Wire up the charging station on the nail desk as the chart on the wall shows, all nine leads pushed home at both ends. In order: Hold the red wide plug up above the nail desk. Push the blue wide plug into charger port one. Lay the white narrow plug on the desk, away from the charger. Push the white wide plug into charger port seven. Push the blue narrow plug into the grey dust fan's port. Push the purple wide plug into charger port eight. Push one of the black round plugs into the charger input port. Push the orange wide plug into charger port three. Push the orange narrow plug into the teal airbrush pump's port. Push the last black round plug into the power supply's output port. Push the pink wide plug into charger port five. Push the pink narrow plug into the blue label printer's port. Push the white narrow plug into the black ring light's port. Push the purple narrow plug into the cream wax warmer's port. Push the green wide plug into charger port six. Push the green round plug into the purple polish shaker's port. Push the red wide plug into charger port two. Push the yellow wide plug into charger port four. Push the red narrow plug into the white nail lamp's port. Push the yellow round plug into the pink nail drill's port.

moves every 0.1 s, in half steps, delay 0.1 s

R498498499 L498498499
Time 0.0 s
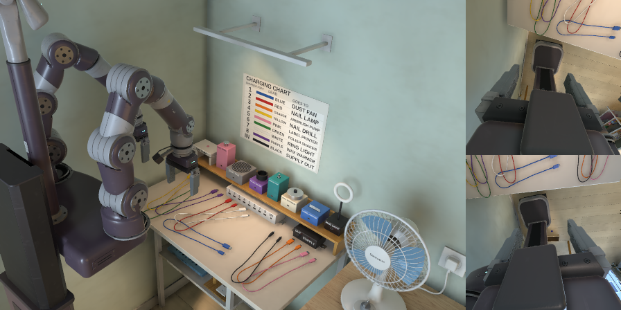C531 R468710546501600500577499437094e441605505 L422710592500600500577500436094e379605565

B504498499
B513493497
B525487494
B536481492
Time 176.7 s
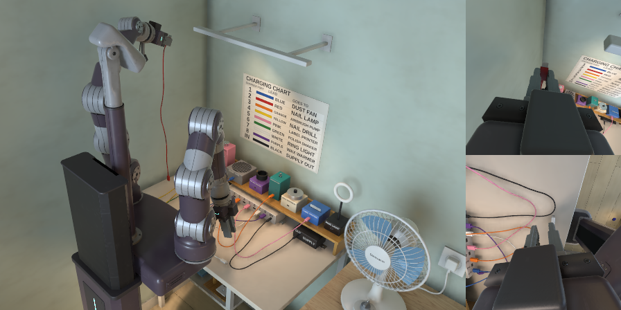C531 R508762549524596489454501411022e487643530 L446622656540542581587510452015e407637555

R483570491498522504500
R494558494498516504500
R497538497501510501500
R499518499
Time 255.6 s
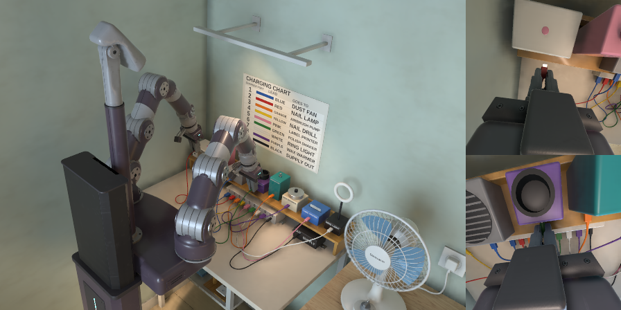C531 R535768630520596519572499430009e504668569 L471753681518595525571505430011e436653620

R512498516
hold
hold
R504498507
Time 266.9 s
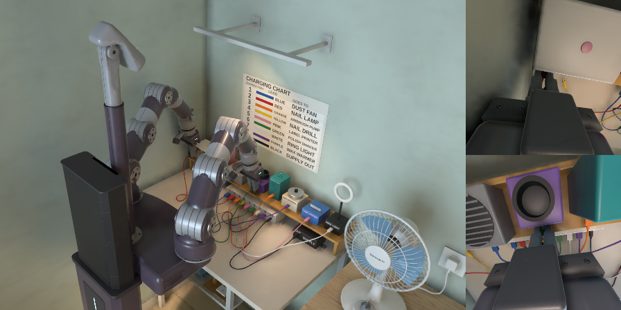C531 R535768631520596520572499430009e504669570 L465768695509598517571505430011e438668635

L504496502
hold
hold
L508496506
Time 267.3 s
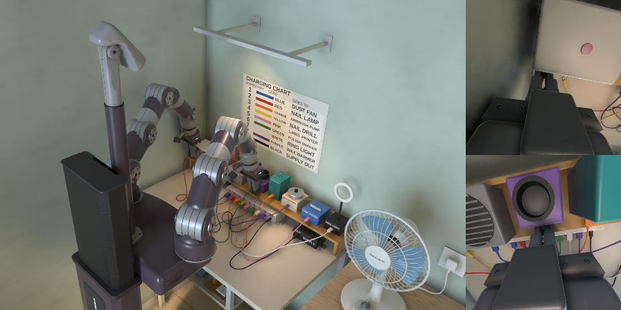C531 R535768631520596520572499430009e504669570 L465767695507599515571505430011e439669635

L511496509
L515496513
L517496515
L518496516
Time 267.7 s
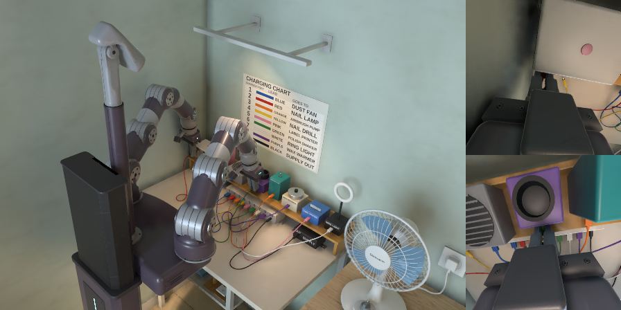C531 R535768631520596520572499430009e504670570 L465767695506599513572505430011e439670636

L515498516
L511498512
L508498509
L508496506
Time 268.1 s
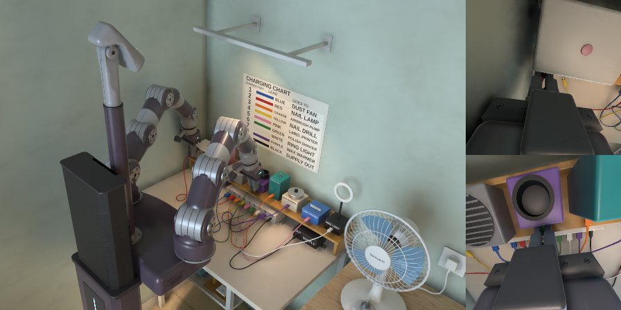C531 R535767631520596520572499430009e504670570 L465767695506599513571505430011e439670636

hold
hold
L503496503
L494496500
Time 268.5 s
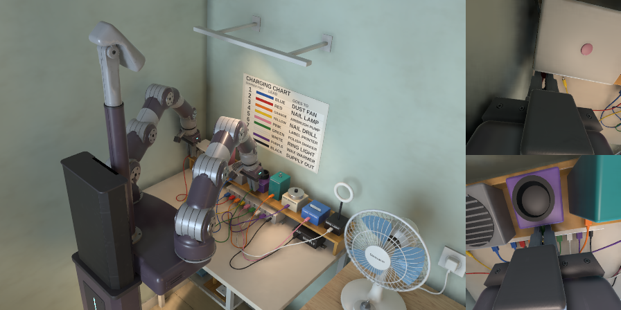C531 R535768631520596520572499430009e504669570 L465767695506599514571505430011e439669635

L492496497
L493496496
hold
L503496500
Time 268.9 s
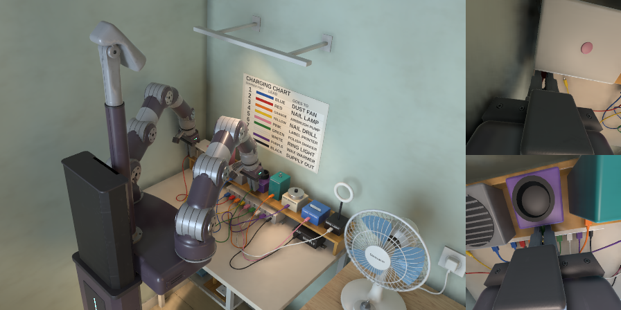C531 R536768631520596520572499430009e504669570 L464767695508598516571506430011e438668635

L506496503
L508496506
hold
hold
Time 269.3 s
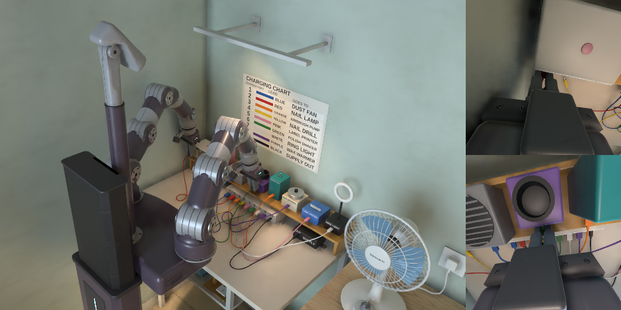C531 R536768631520596520572499430009e504669570 L465767695507599515571506430011e438669635

hold
L508496506
L511496509
L512496513
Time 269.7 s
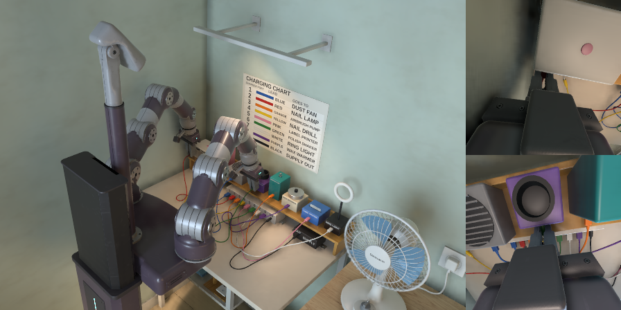C531 R536768631520596520572499430009e504669570 L465767695507599514571505430011e438669636

L515496516
hold
L514496514
L510496510
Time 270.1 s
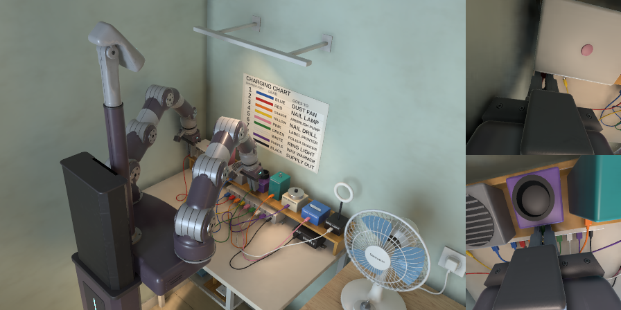C531 R535767631520596520572499430009e504670570 L465767695506599513571505430011e439670636

L506496506
L506496506
hold
hold
L504496499
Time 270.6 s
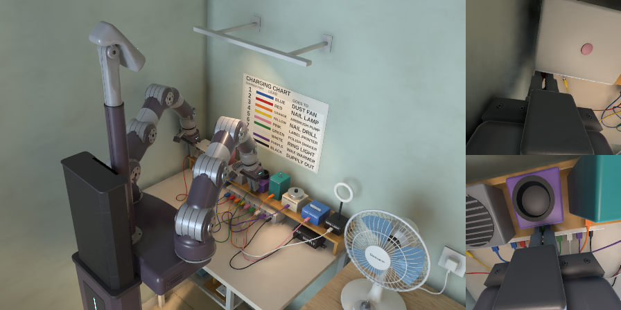C531 R536768631520596520572499430009e504669570 L465767695507599514571505430011e438669636

L502496493
L499496490
L497496491
hold
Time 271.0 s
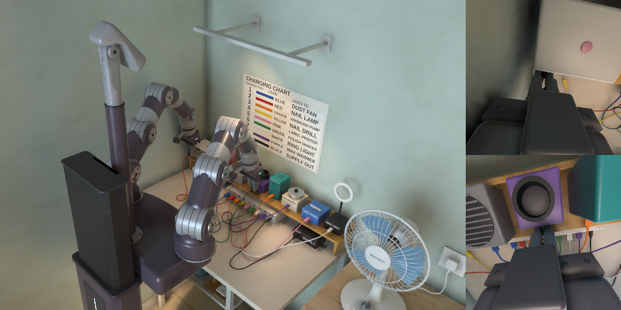C531 R536768631520596520572499430009e504669570 L465767694508598516571506430011e438668635

L501498499
L506498503
L508496506
L506496503
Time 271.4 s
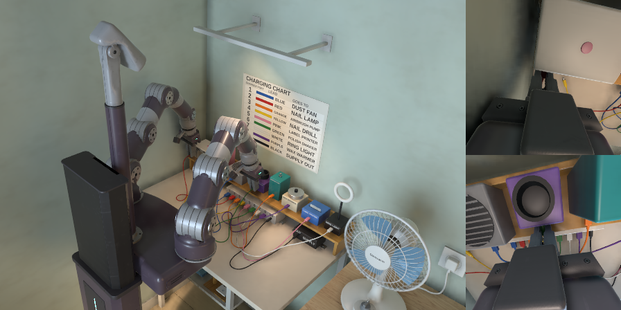C531 R536768631520596520572499430009e504669570 L465767695507599515571506430011e438668635

L506496503
hold
hold
L508496506
L511496509
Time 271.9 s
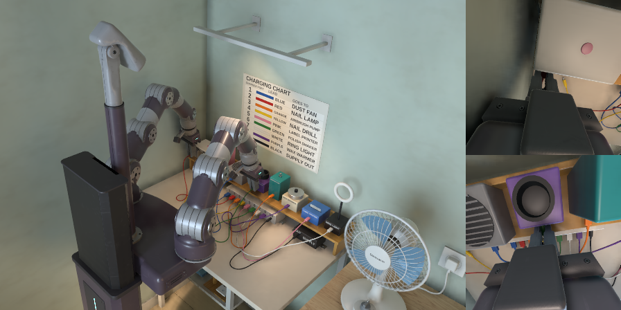C531 R536768631520596520572499430009e504669570 L465767695507599515571506430011e439669635

L514496512
L517496515
hold
hold
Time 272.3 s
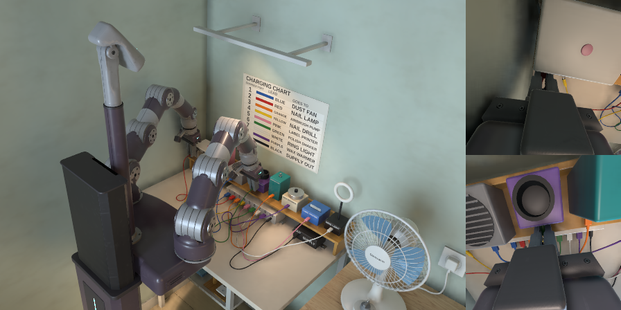C531 R535767631520596520572499430009e504670570 L465767695505599513572505430011e439670636

L511498512
L507498507
hold
L508496506
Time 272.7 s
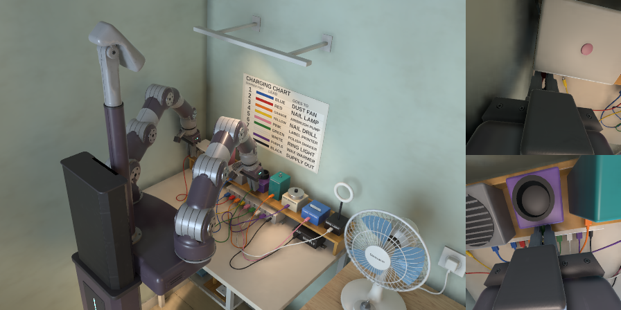C531 R536768631520596520572499430009e504670570 L465767695507599514571505430011e439669636

hold
hold
L501494501
L497492497
L494492494
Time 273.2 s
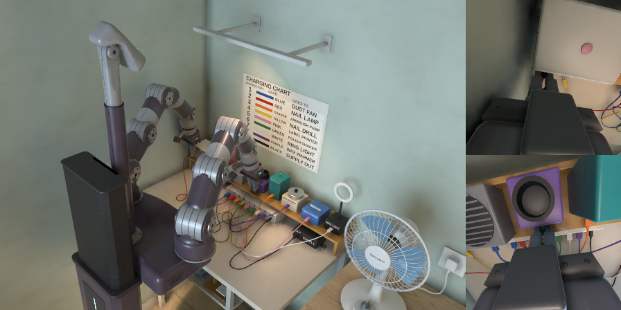C531 R536768631520596520572499430009e504669570 L465767695507599515571505430011e439669635

L494494494
hold
L501498499
L506498503
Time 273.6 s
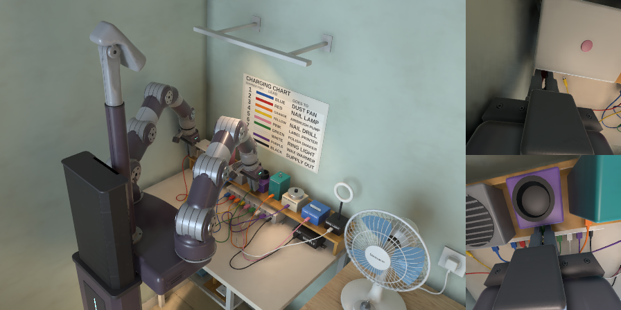C531 R536768631520596520572499430009e504669570 L464767694508598516571506430011e438667634

L508498506
hold
L506494503
hold
hold
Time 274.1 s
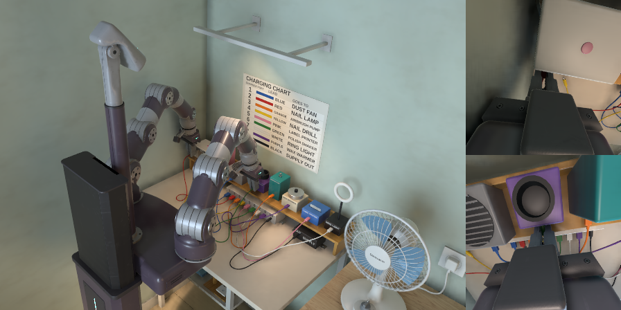C531 R536768631520596520572499430009e504669570 L465767695507599515571506430011e438668635

L507496507
L511496509
L514494512
L517494515
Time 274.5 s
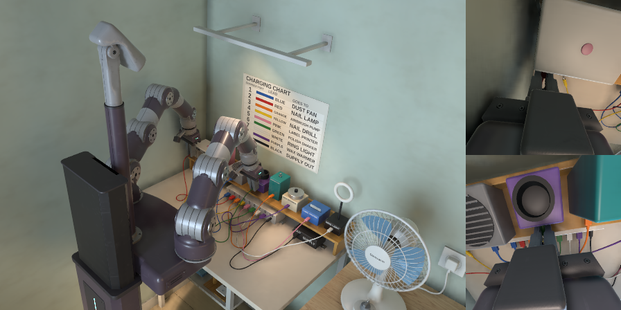C531 R536768631520596520572499430009e504669570 L465767695506599514571505430011e439669636

R503498500
L514494514
L510494510
L506494506
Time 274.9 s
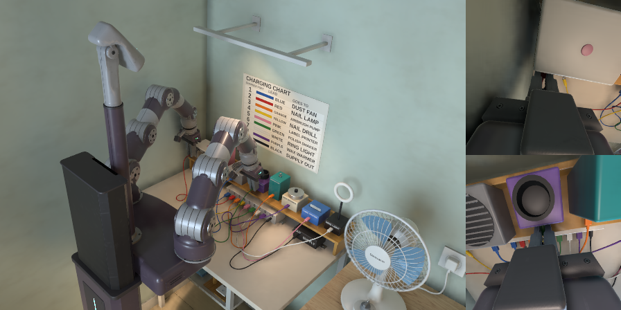C531 R535767631520596520572499430009e504670570 L465767695506599513571505430011e439670636

hold
L507494504
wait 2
L510494507
L512496510
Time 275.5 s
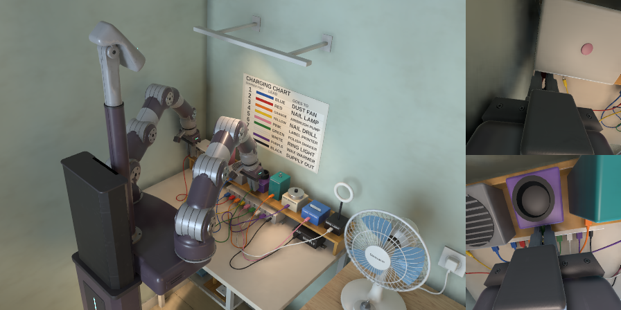C531 R536768631520596520572499430009e504669570 L465767695507599514571505430011e439669635

L514496514
L517496517
hold
hold
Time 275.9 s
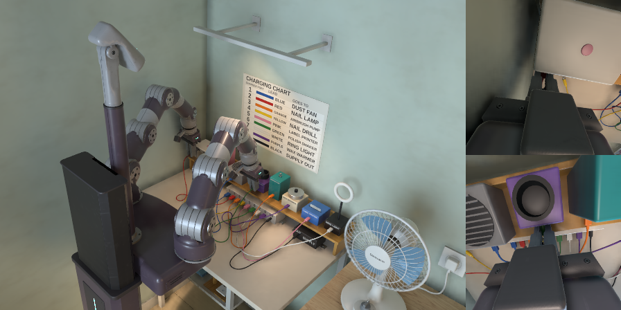C531 R536767631520596520572499430009e504670570 L465767695506599513571505430011e439670636

L511496512
L507496507
hold
hold
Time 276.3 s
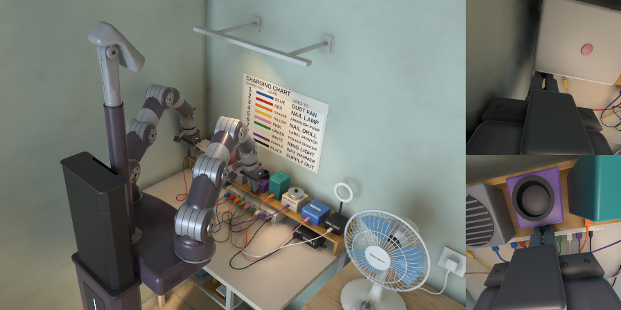C531 R536768631520596520572499430009e504669570 L465767695506599514571505430011e439669636

L508496506
hold
L503498500
L497500497
L494500494
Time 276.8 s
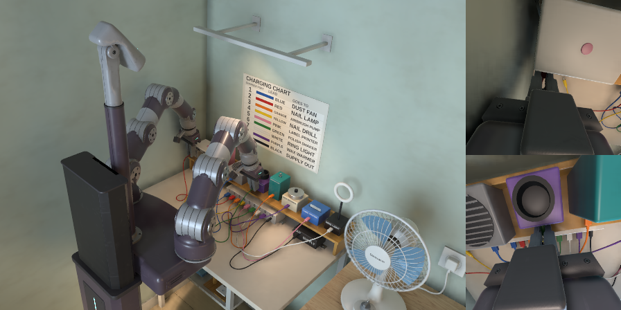C531 R536768631520596520572499430009e504669570 L465767695508599515571505430011e438669635

hold
hold
L501498499
L506500503
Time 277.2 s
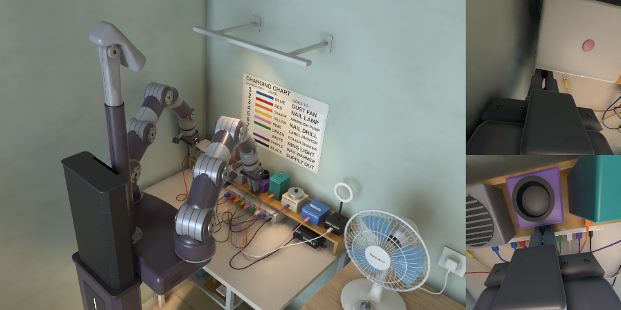C531 R536768631520596520572499430009e504669570 L464767694508598516571506430011e438668635

L508500506
L507500504
L507500504
hold
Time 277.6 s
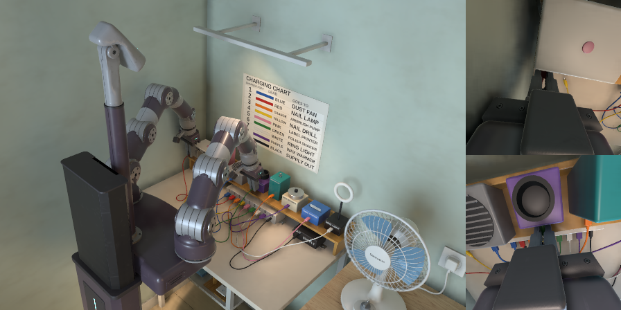C531 R536768631520596520572499430009e504669570 L465767695507599515571506430011e438669635

hold
L510498507
L511496512
L511496512
L512496513
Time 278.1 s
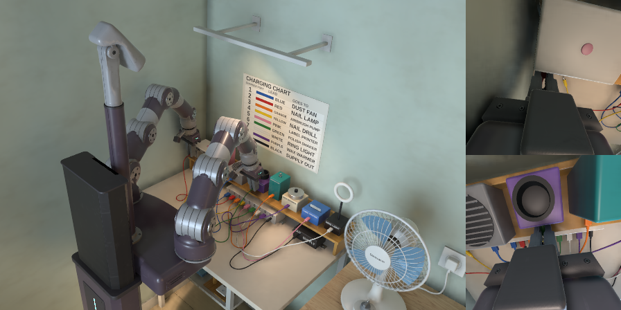C531 R536768631520596520572499430009e504669570 L465767695506599514571505430011e439669636

L514496514
L512496513
L508498509
L504498504
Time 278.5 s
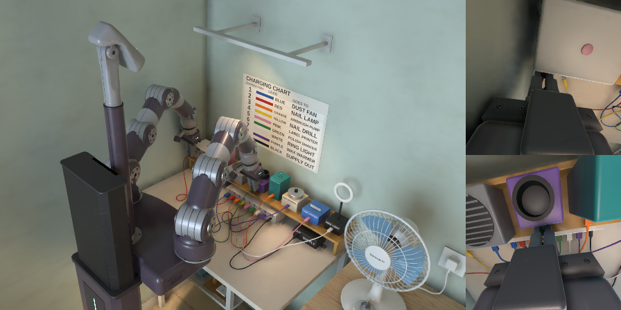C531 R536767631520596520572499430009e504670570 L465767695506599513571505430011e439670636

L504496504
L504496504
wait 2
L499496501
L493496498
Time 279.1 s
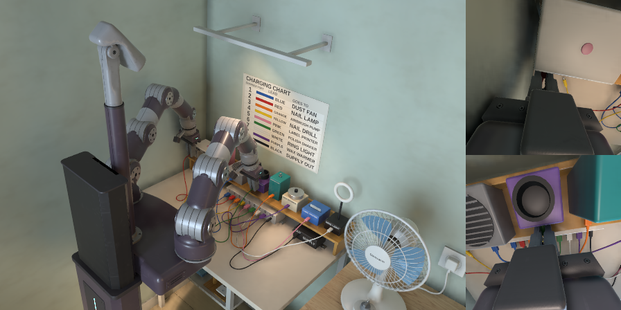C531 R536768631520596520572499430009e504669570 L465767695507599515571505430011e438669635

L492496497501500499500
L493496493
L496496496
L500496500
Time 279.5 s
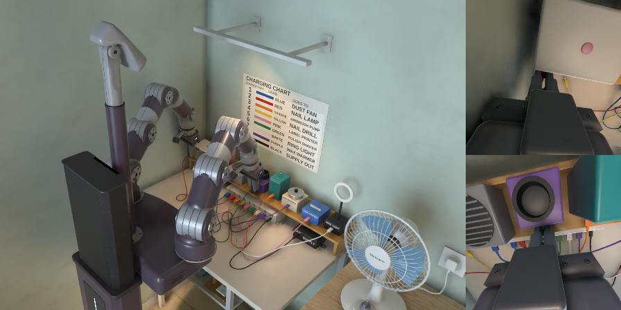C531 R536768631520596520572499430009e504669570 L464767695507598516571506430011e438668635

L504496504
L507496507
L506496506
hold
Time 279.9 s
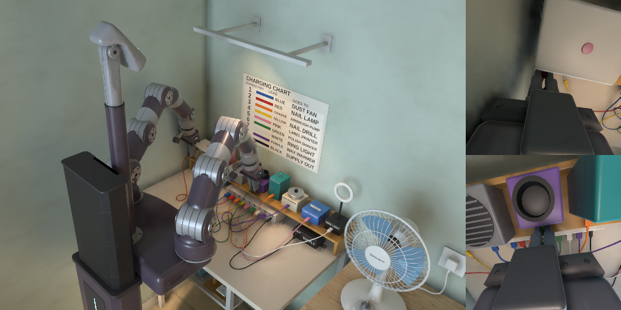C531 R536768631520596520572499430009e504669570 L464767695507598516572506430011e438668635

hold
L507496507
L511496509
L514496512
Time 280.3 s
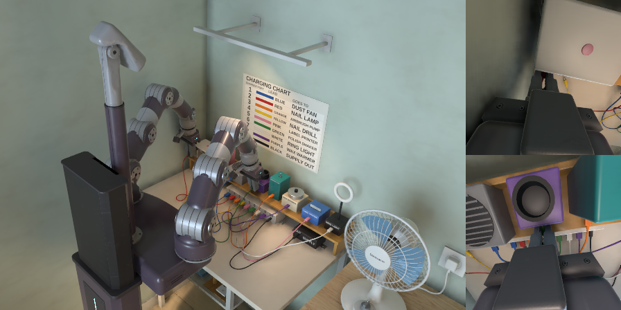C531 R536768631520596520572499430009e504669570 L465767695507599515571505430011e438669635

L514496514
hold
hold
L508496512
L504496507
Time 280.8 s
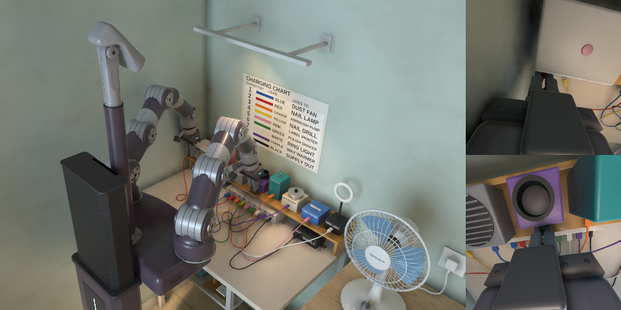C531 R536767631520596520572499430009e504670570 L465767695506599513571505430011e439670636

hold
L506496506
hold
hold
L503496497
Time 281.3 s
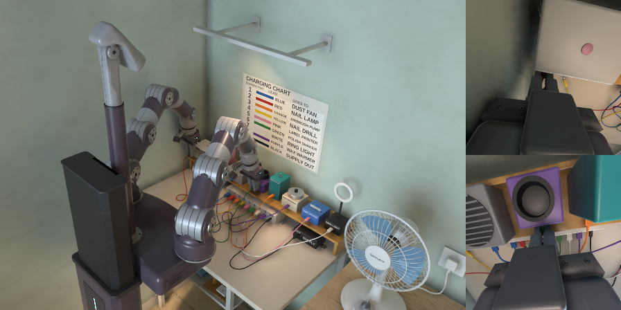C531 R536768631520596520572499430009e504669570 L465767695507599514571505430011e438669636

L502496490
L500496489
L499496490
hold
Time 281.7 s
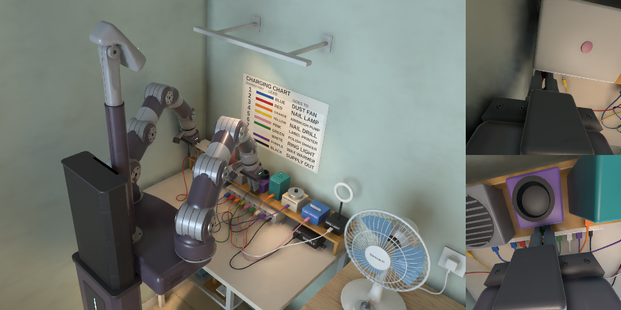C531 R536768631520596519572499430009e504669570 L465767694508598516571505430011e438668635

L501496499
L507496504
L508496506
L506498503
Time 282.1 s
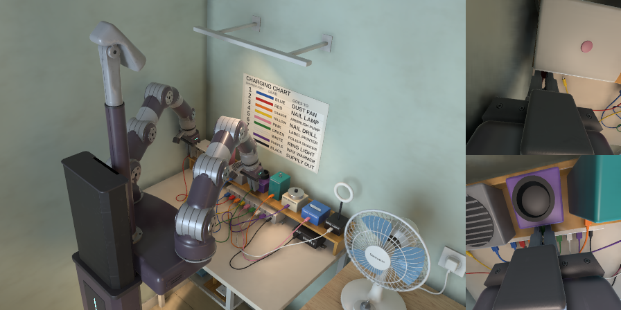C531 R536768631520596520572499430009e504669570 L465767694508599515571505430011e438668635

hold
L504496502
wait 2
L503496500
L500496497
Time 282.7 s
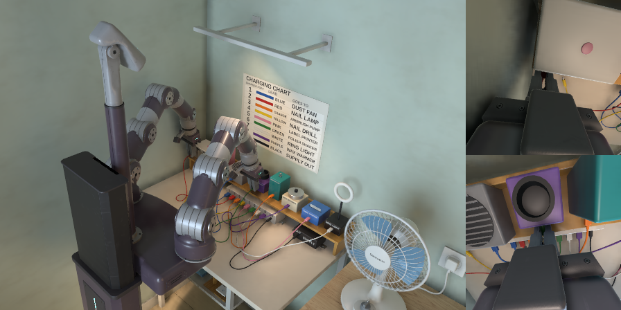C531 R536768631520596520572499430009e504669570 L465767694507599515571505430011e438669635

hold
hold
hold
L496498496503500497500
L492498494504500493500
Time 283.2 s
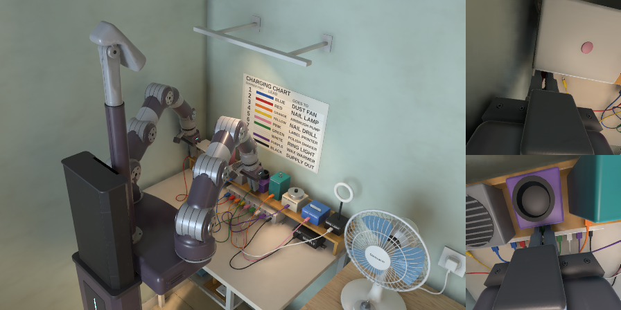C531 R536768631520596520572499430009e504669570 L465767694508598515571505430011e438668635

L493498493506502489500
L496500496507502487500
L499502496509500486500
L499500499507500487500
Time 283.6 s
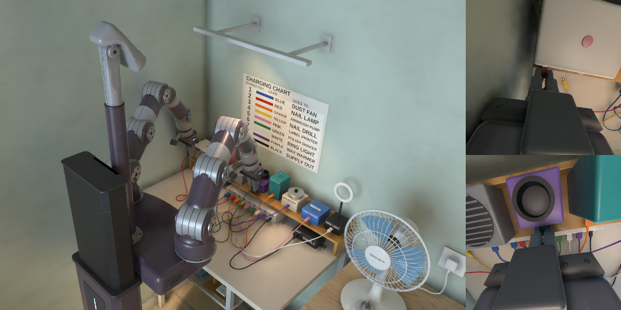C531 R536768631520596520572499430009e504669570 L464768694515597520571503430011e436665634

L500498500504500493500
L501498501
L501498501
L504498504
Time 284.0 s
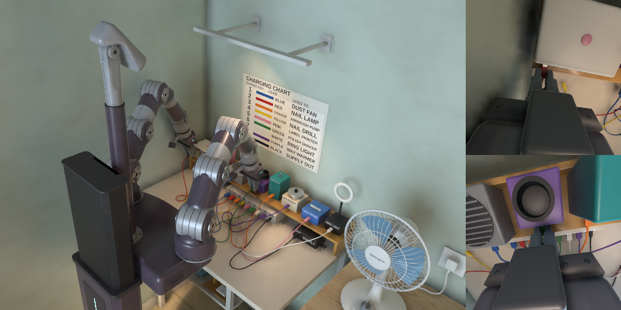C531 R536768631520596520572499430009e504669570 L464768694520595523571502430011e434664633

L506500506
L506498506
L506498506
L507496507
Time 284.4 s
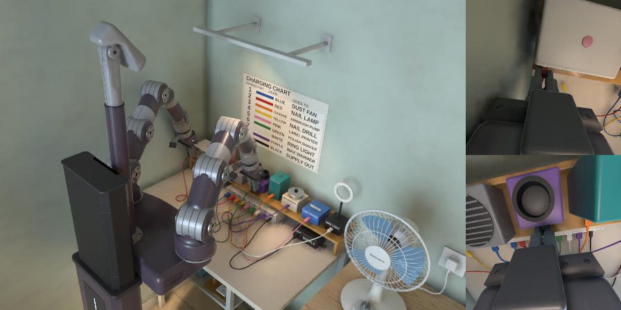C531 R536768631520596520572499430009e504669570 L465768694520595523572502430011e435665634

hold
hold
L508496509
L511496512
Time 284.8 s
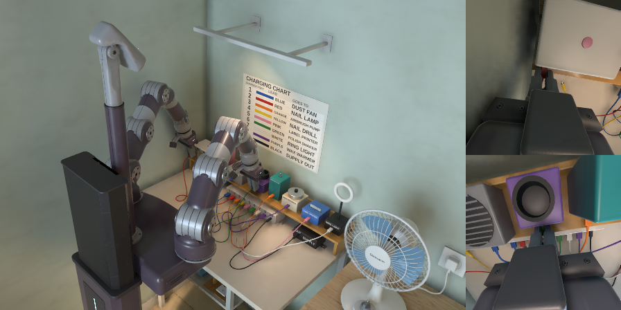C531 R536768631520596520572499430009e504669570 L465768694520595523572502430011e435666634

L514496512
L512496513
hold
hold
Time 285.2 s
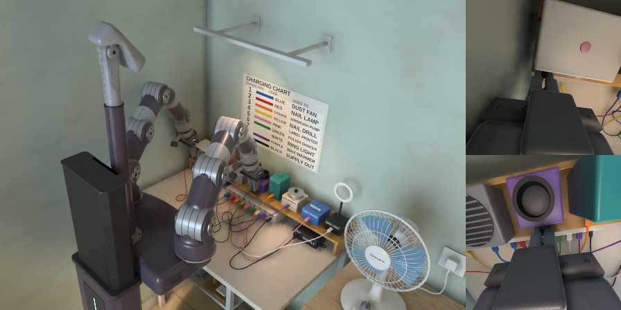C531 R536768631520596520572499430009e504669570 L466768695519596522571502430011e435667635

L504496504
L500496500
L499496499
hold
hold
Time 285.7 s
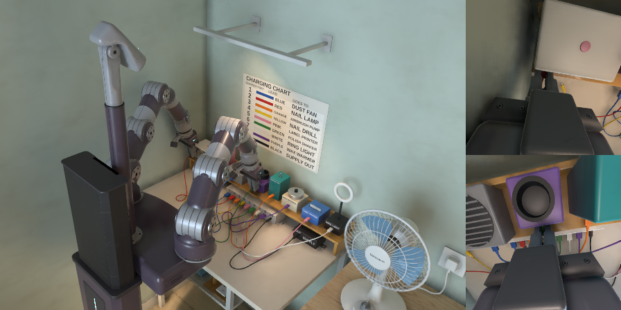C531 R536768631520596520572499430009e504669570 L466768695520595523571502430011e435666634

R503498500501500499510 L501496499500500497510
R503498500501500499505 L501496499500500497504
hold
L499498499500500500500
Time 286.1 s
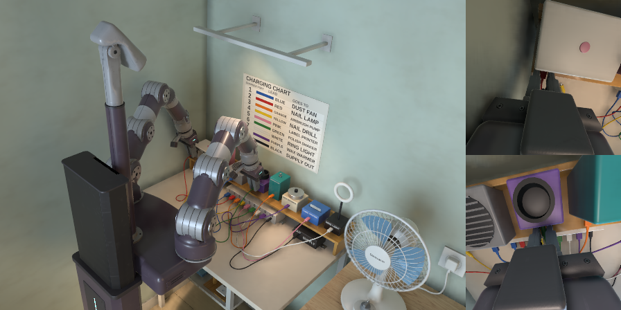C531 R536768632520596520572499430014e504669570 L466768695521595523571501430015e435666634

R499488496 L496488496
R495472491 L493468490
R492462477501500499500 L492458486500494500500
R494462456503500497500 L495460483500488500500
